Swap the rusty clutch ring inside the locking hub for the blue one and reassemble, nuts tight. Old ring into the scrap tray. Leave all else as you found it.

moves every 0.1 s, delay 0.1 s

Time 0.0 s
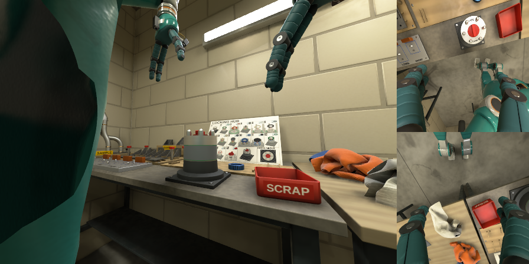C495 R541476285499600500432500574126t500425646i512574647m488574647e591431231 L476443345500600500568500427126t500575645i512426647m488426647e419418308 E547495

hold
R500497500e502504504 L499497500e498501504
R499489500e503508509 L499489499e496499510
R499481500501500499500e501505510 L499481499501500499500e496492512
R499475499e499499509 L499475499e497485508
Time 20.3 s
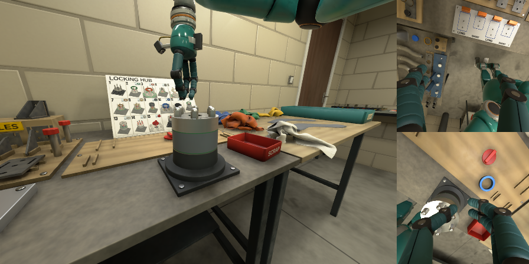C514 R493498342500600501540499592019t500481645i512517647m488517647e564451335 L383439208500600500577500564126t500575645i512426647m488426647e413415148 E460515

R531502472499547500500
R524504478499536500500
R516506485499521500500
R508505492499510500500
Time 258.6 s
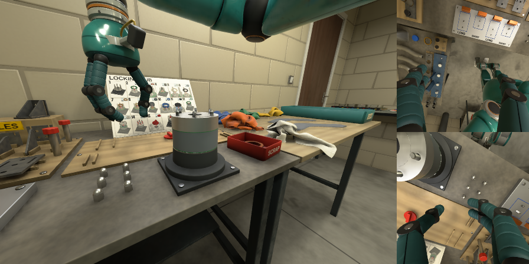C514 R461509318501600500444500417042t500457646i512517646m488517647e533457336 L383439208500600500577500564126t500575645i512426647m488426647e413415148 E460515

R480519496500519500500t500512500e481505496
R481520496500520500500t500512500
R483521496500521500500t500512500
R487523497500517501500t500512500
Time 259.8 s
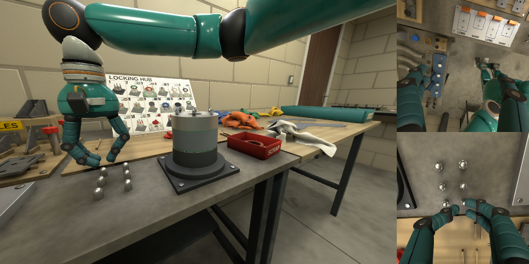C514 R449531315500600500413500451012t500484644i512513646m488514646e521468333 L383439208500600500577500564126t500575645i512426647m488426647e413415149 E460515

R500504500t500499501
R500511500
R500515500
R500515501t500501500m500499500
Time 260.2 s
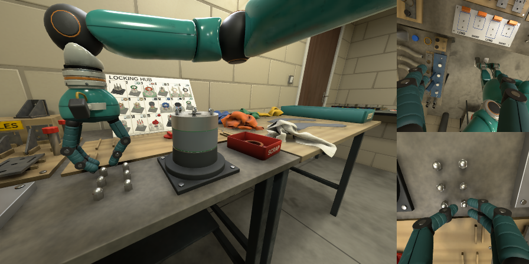C514 R449534315500600500413500451017t500482645i512516646m488516647e521470333 L383439208500600500577500564126t500575645i512426647m488426647e413415149 E460515

R500511501t500505500i500496500m500495500
Rt500505500
Rt500505500i500496500m500495500
Rt500505500i500496500m500495500
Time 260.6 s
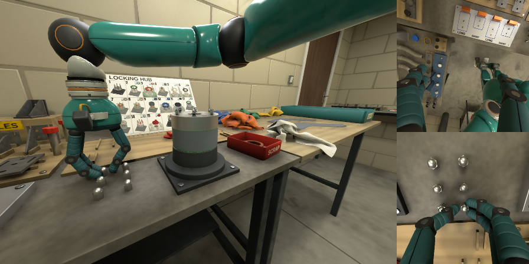C514 R449538316500600500413500451010t500486646i512513646m488513647e521472333 L383439208500600500577500564126t500575645i512426647m488426647e413415149 E460515

Rt500505500i500496500m500495500
Rt500505500i500496500m500495500
Rt500500499i500501500m500494500
Rt500503498i500498499m500498499
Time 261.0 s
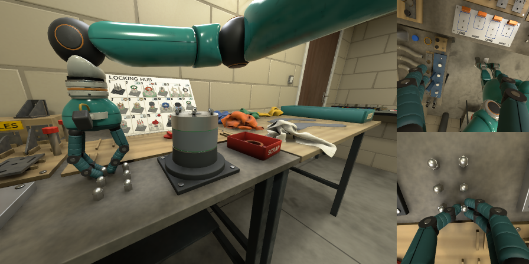C514 R449538316500600500413500451003t500489646i512511647m488509647e521472333 L383439208500600500577500564126t500575645i512426647m488426647e413415149 E460515

Rt500506497i500496498m500496498
Rt500509497i500494498
R500491500500498500500t500507497i500496498
R500475500500495500500t500505498i500496498e501484500
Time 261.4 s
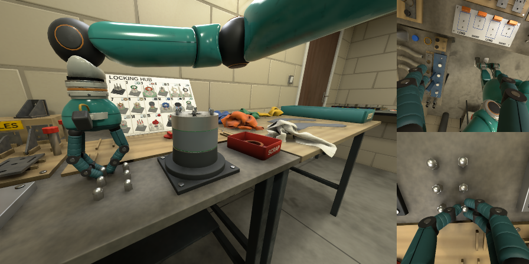C514 R449537316500600500413500451002t500491645i512511646m488508647e521472333 L383439208500600500577500564126t500575645i512426647m488426647e413415149 E460515

R503462501500486500500t500505498i500495498m500496498e504477501
R509459502500474500500e509477502
R517461503500463500500
R524463506500455500500m500495498
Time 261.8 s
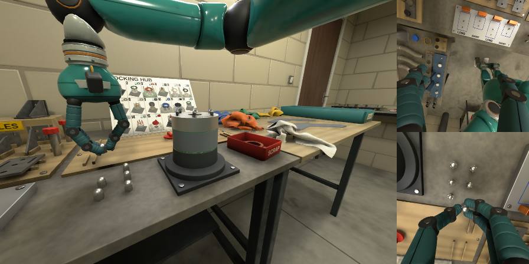C514 R452522316500600500431500428002t500490645i512511646m488508647e523465334 L383439208500600500577500564126t500575645i512426647m488426647e413415148 E460515

R529466506500452499500t500506498
R531465506500451499500
R532466507500450500500e531485504
R533469507500450500500e532487503
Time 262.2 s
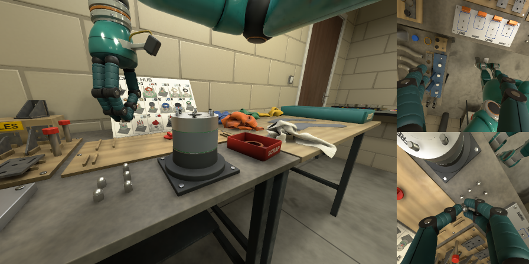C514 R464506318500600500497500400001t500491645i512511646m488508647e534458336 L383439208500600500577500564126t500575645i512426647m488426647e413415148 E460515

R537477509500456499500e535491502
R541486512500464499500e542495501
R545493514500469499500e547498499
R546498514500472499500e548499496
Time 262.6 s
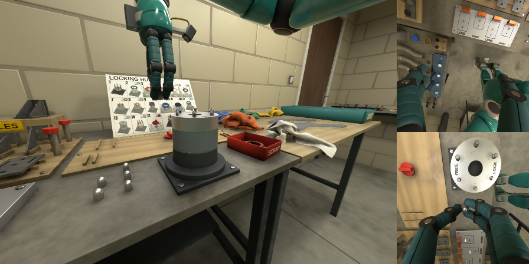C514 R482497323500600500555500417001t500491645i512511646m488508647e551453337 L383439208500600500577500564126t500575645i512426647m488426647e413415148 E460515

R545502514500473500500e549499492
R544502514500472500500e549496488
R536506511500478499500e538498489
R523512507500488499500e525500492
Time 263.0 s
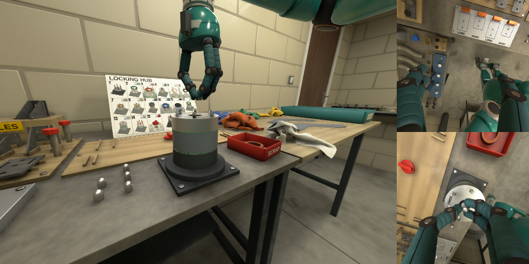C514 R501498329499600500584501446001t500491645i512511646m488508647e573453333 L383439208500600500577500564126t500575645i512426647m488426647e413415148 E460515

R511510504500495500500e512502496
R503503502e504500498
hold
hold
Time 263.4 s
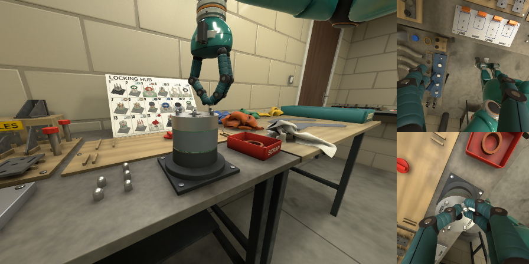C514 R506501330500600500588500452001t500491645i512511646m488508647e580452331 L383439208500600500577500564126t500575645i512426647m488426647e413415148 E460515

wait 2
R499501499
R499503498
R500504499
R500505500
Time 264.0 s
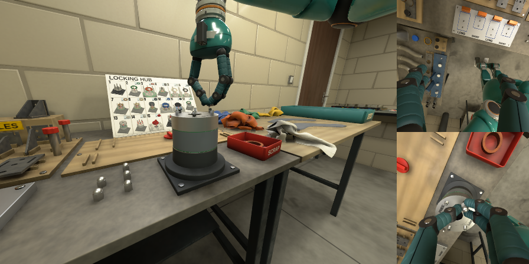C514 R505501330500600500588500452001t500491645i512511646m488508647e579452331 L383439208500600500577500564126t500575645i512426647m488426647e413415148 E460515

R500505500
R500505500
R500505500
R500504500
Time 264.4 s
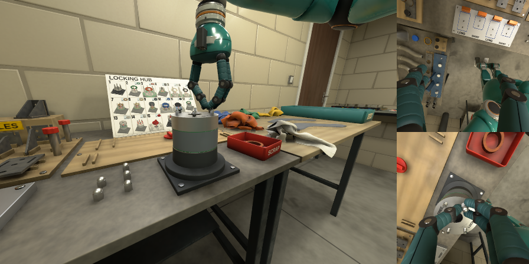C514 R505504330500600500588500452001t500491645i512511646m488508647e580453331 L383439208500600500577500564126t500575645i512426647m488426647e413415148 E460515

R500502500
hold
hold
R501501501500523500500t500507497i500494498m500494497
R501500501500548500500t500508496i500493498m500493497
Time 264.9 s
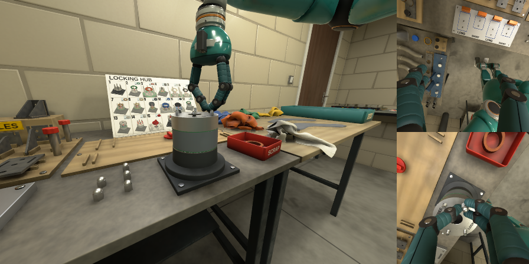C514 R506505330500600500588500452001t500491645i512511646m488508646e580453331 L383439208500600500577500564126t500575645i512426647m488426647e413415148 E460515

R501500501500556500500t500509496
R501501501500557500500
R501500500500557500500i500493497e502496499
R501500500500557500500
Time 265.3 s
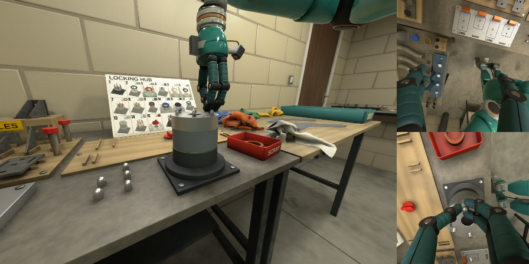C514 R506505330500600500529500404001t500491645i512510646m488507646e580453331 L383439208500600500577500564126t500575645i512426647m488426647e413415148 E460515

R501501500500557500500
R501501499500557500500
R501500499500557501500e502495498 Le500501500
R500500499500557501500
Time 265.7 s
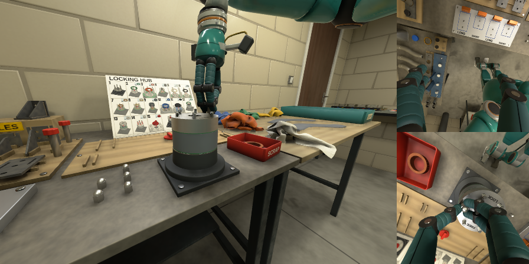C514 R507505330501600500446500416001t500491645i512509646m488507646e581453331 L383440208500600500577500564126t500575645i512426647m488426647e413415148 E460515

R500500498500557500500
R500500498500557500500
R499500498500557500500
R499500498500557501500e501496498
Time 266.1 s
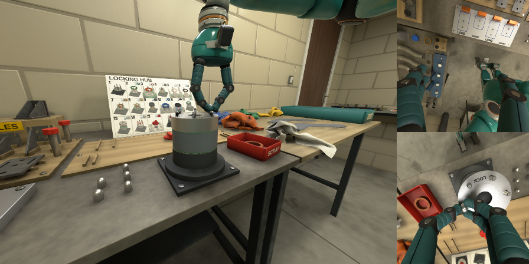C514 R507505330500600500401501486001t500490645i512509646m488507646e581451330 L383439208500600500577500564126t500575645i512426647m488426647e413415148 E460515

R498500499500557501500
R498500499500557500500
R498500499500557500500
R497500499500557501500t500510495i500495498
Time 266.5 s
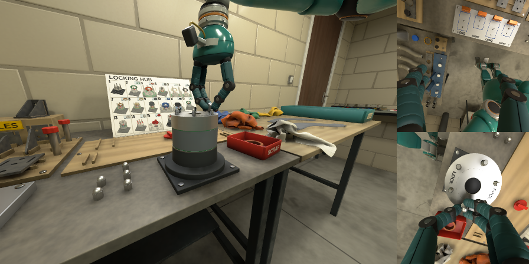C514 R507504329501600500425500567001t500490645i512509646m488507646e581449330 L383438208500600500577500564126t500575645i512426647m488426647e413415149 E460515

R497500500500557501500e498495499
R497500500500557500500
R497500501500557500500
R497500501500557501500
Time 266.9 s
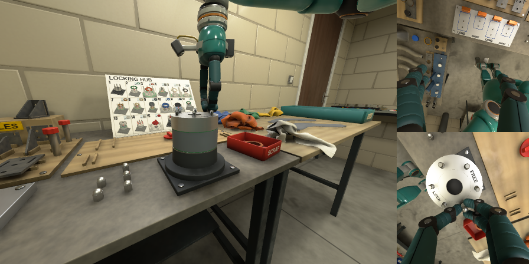C514 R507505329500600500502500600001t500491645i512509646m488507646e581449330 L383439208500600500577500564126t500575645i512426647m488426647e413415148 E460515

R497500502501557501500
R498500502501553500500
R498500502500533500500
R499500502500512500500
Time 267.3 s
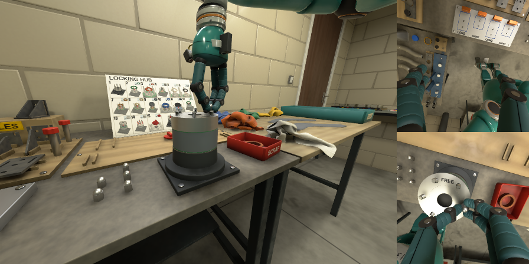C514 R506505329500600500576500565000t500491645i512510646m488507646e580449330 L383439208500600500577500564126t500575645i512426647m488426647e413415148 E460515

hold
hold
R499499501500500500500t500507497i500496499m500495498
R500498501500501500500t500502499i500498499m500498499
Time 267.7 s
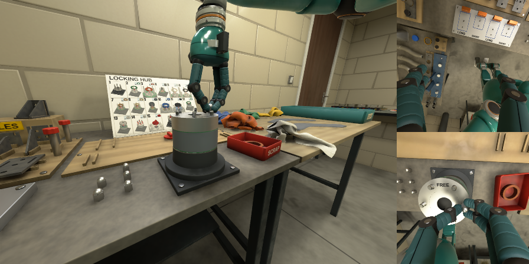C514 R506505329500600500582500557000t500491645i512510646m488507646e580449330 L383439208500600500577500564126t500575645i512426647m488426647e413415148 E460515

R500498502500500501500t500499500i500501500m500501500
R500498502500495501500t500498500i500502500m500502500
R500498501500474500500t500497500i500504500m500503500
R500499500501453500500t500496500i500505500m500504500e501498499
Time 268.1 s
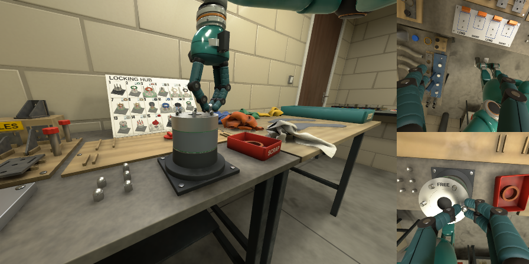C514 R506504329500600500578500562005t500488645i512511646m488509647e580449330 L383439208500600500577500564126t500575645i512426647m488426647e413415148 E460515

R501500500500444500500t500495500m500507500
R501500501500443500500m500508500
R501500500500443500500m500507500
R501500500500442500500m500502500
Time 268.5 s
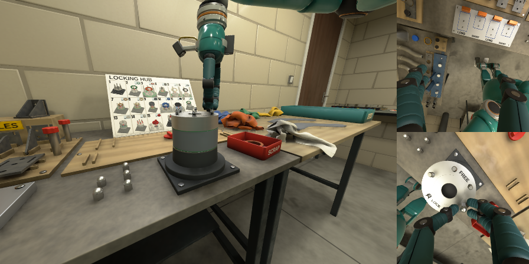C514 R506504329500600500507500600015t500483645i512516646m488516646e581448330 L383439208500600500577500564126t500575645i512426647m488426647e413415148 E460515

R501500500500442499500i500501500
R501501500500442499500e499499500
R500500501500442500500m500499500
R500499501500443500500
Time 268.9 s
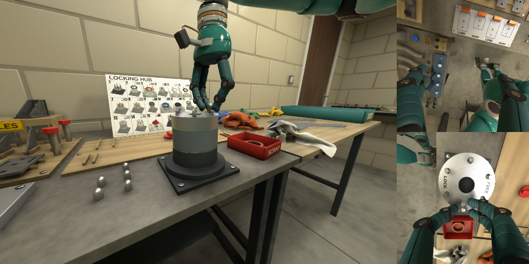C514 R507504329500600500427500569017t500483645i512516646m488517646e581449330 L383439208500600500577500564126t500575645i512426647m488426647e413415148 E460515

R501501501500443500500
R500501501500442500500
R500500501500442500500
R500500501500443500500e500501500
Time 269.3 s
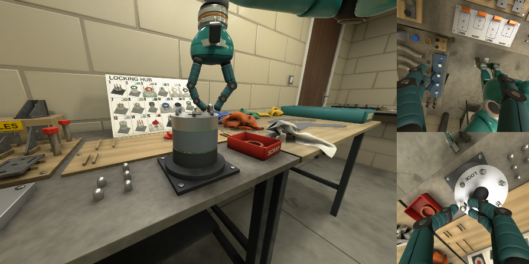C514 R507504330500600500401500489017t500483645i512516646m488517646e581451330 L383439208500600500577500564126t500575645i512426647m488426647e413415148 E460515

R500500501500443500500
R500500500500442499500
R499500500500442499500
R499500501500443500500e499501500
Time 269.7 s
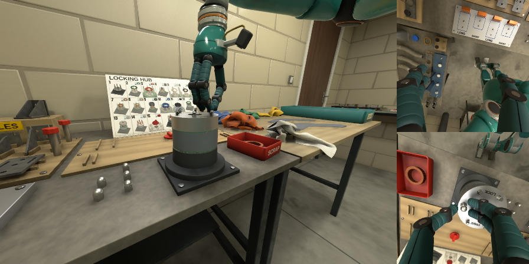C514 R507504330500600500445500417017t500483645i512517646m488517646e581452330 L383439208500600500577500564126t500575645i512426647m488426647e413415148 E460515

R499500500500443500500
R499500500500442500500
R499500500500442500500
R499500500500442500500e499500501
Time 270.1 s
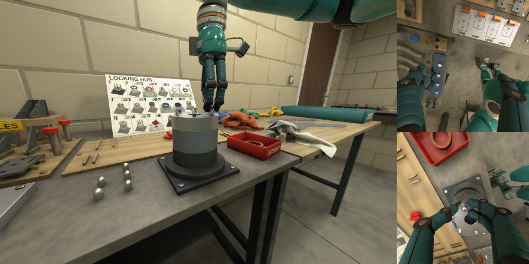C514 R506504330500600500528500404017t500483645i512517646m488517646e580453331 L383439208500600500577500564126t500575645i512426647m488426647e413415148 E460515

R499500500500442500500
R499500499500447500500t500504500i500497500m500496500
R499501499500467500500t500505500i500496500
R499500500500488500500t500505500m500495500
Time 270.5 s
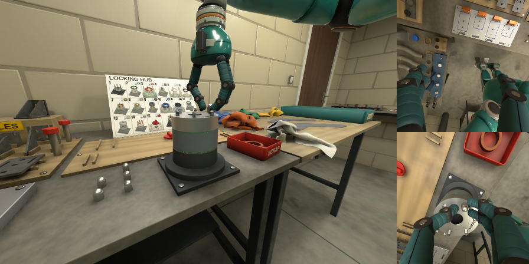C514 R506504330500600500588500453014t500484645i512515646m488515646e580454331 L383439208500600500577500564126t500575645i512426647m488426647e413415148 E460515

Rt500505500i500496500m500495500
R500500500t500505500i500496500m500495500
Rt500505500i500495500m500495500
Rt500499500i500495500m500501500
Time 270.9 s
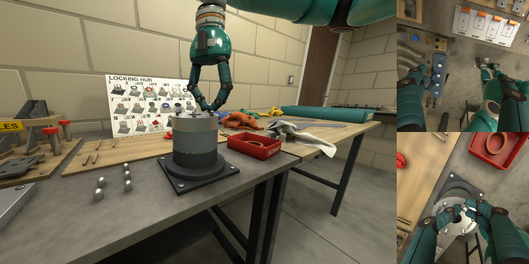C514 R506504330500600500591500458004t500490646i512512647m488511647e579454331 L383439208500600500577500564126t500575645i512426647m488426647e413415148 E460515

Rt500499500i500494500m500501500
Ri500494499
Rt500502499i500498499m500498499
Rt500507497i500497498m500495498
Rt500510496i500494497m500492497
R500500500500504500500t500510496i500493497
R500500500500524500500t500507497i500494497m500494498
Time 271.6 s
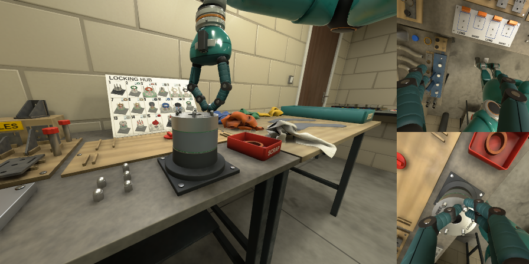C514 R506504330500600500590500457002t500490645i512509647m488511647e580454331 L383439208500600500577500564126t500575645i512426647m488426647e413415148 E460515

R501500501500546500500
R501500501500555500500t500507497m500494498e502494499
R501500500500557500500i500495498
R501500500500558500500i500494498
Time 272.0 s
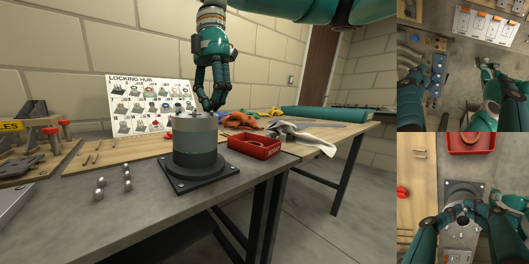C514 R506505330500600500553500415001t500491645i512509646m488510646e580453331 L383439208500600500577500564126t500575645i512426647m488426647e413415148 E460515

R501500499500558500500i500495498
R501499499500558500500t500508497i500494498m500493498
R500500499500557500500t500509496i500493497m500493497
R500500499500557500500t500510495e501495497
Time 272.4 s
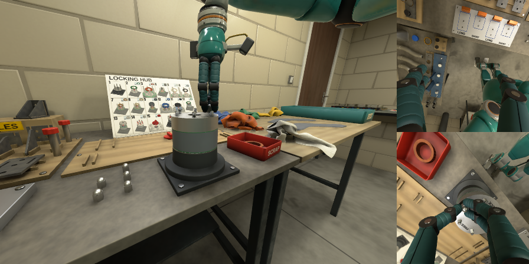C514 R507505330500600500469500405001t500491645i512509646m488510646e581452330 L383439208500600500577500564126t500575645i512426647m488426647e413415148 E460515

R500500499500558500500
R499500499500558500500
R499500499500558500500
R499499499501558501500
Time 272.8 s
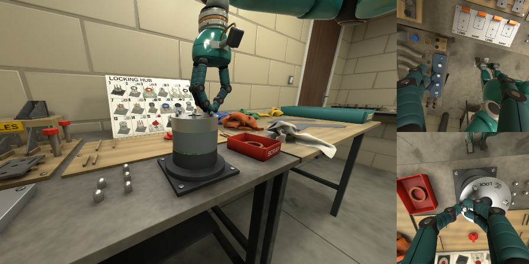C514 R507505330501600500407500463001t500490645i512508646m488509646e581451330 L383439208500600500577500564126t500575645i512426647m488426647e413415148 E460515

R499499499501557501500
R498500499500557500500
R498499499500558500500e497495499
R498499500500558501500
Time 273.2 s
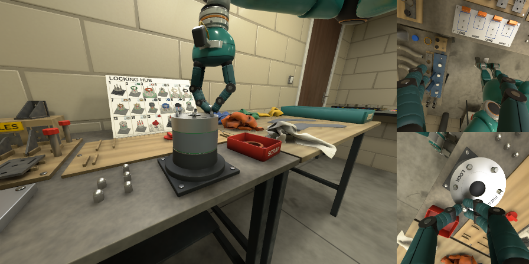C514 R507505329500600500412500547001t500490645i512508646m488509646e581451330 L383439208500600500577500564126t500575645i512426647m488426647e413415148 E460515

R498499500500558501500
R498499500500558500500
R497500501500557500500
R498500501500558500500
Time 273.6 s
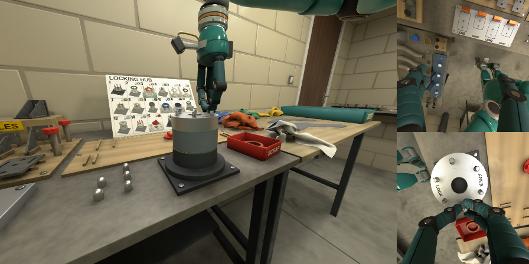C514 R507505329500600500479500598001t500490645i512508646m488509646e581449330 L383439208500600500577500564126t500575645i512426647m488426647e413415148 E460515

R498499501501558500500i500495498e499495499
R498500502501558500500
R499500502500554500500
R499499501500533501500
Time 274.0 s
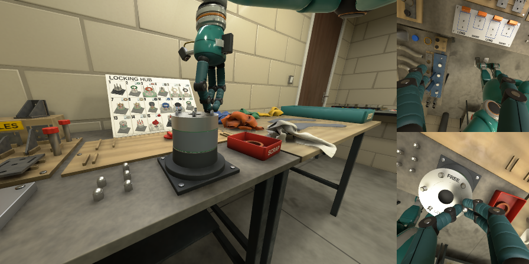C514 R506505329500600500562500579001t500491645i512507646m488509646e580448330 L383439208500600500577500564126t500575645i512426647m488426647e413415148 E460515

R500499501500512500500
R500499501500502500500t500507497i500497499m500495498
Rt500508497
Rt500506497m500496498
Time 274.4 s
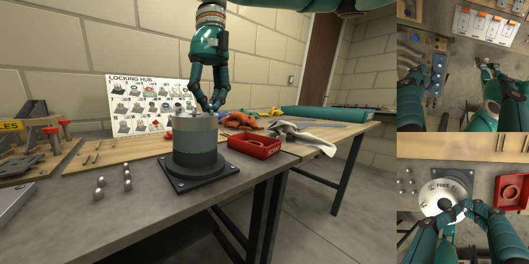C514 R506505329500600500582500557001t500491645i512508646m488510646e580448330 L383439208500600500577500564126t500575645i512426647m488426647e413415148 E460515

R500500501500500500500t500502499i500499499m500498499
R500500501500501500500t500499500i500501500m500501500
Rt500498500i500502500m500502500
R501500501500495500500t500497500i500503500m500503500
R501499500500474500500t500496500i500505500m500504500
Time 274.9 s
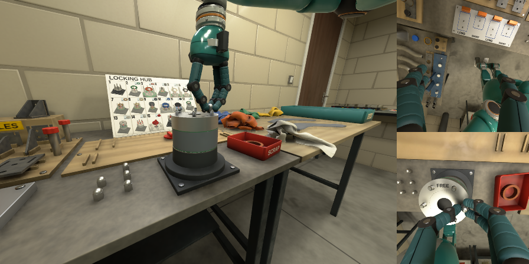C514 R506505329500600500583500556004t500489645i512509646m488511646e580448330 L383439208500600500577500564126t500575645i512426647m488426647e413415148 E460515

R501499499500454500500t500494500i500507500m500506500
R501499499500445500500
R501499500500442500500t500497500m500502500e500501500
R501500500500442500500
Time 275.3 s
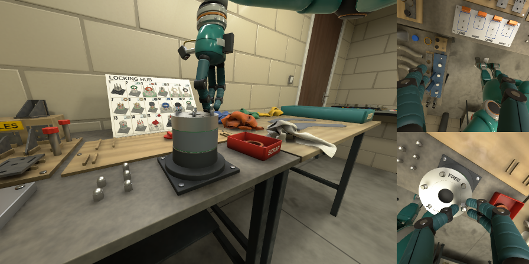C514 R506504329500600500538500592015t500483646i512515646m488516646e581449330 L383439208500600500577500564126t500575645i512426647m488426647e413415148 E460515

R501501500500442500500
R501501500500442499500e500500500
R501500500500443499500
R500499501500443500500
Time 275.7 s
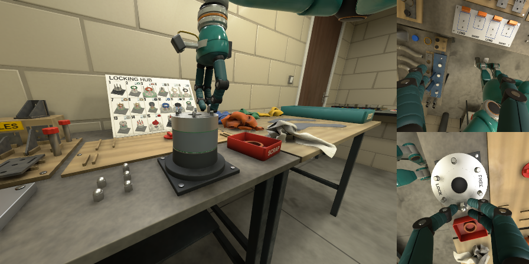C514 R507504329500600500453500588017t500482646i512516646m488517646e581449330 L383439208500600500577500564126t500575645i512426647m488426647e413415148 E460515

R500499501500442500500
R500500501500442500500
R500501501500443500500
R500500501500442500500e501498499
